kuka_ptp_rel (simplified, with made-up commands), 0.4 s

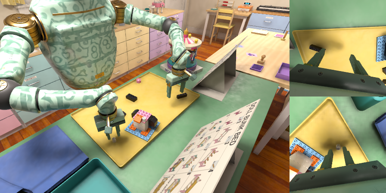R joints 75 36 -89 95 99 -94 -68, 482 -169 47, 0 1 -100, -39 -92 -1, 31. L joints 83 39 -90 87 107 -95 62, 532 217 87, 0 -1 -100, -27 -96 1, 79. Torso joints 305. Base. Camera 883 -382 598, -55 56 -62, 72 69 -1

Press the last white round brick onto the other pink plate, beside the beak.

R: PTP_REL {A1 -0.18, A2 -0.05, A3 0.01, A4 -0.21, A5 -0.16, A6 0.17, A7 -0.21}
L: PTP_REL {A1 -3.69, A2 7.13, A3 0.45, A4 -1.81, A5 -2.84, A6 5.00, A7 -18.01}
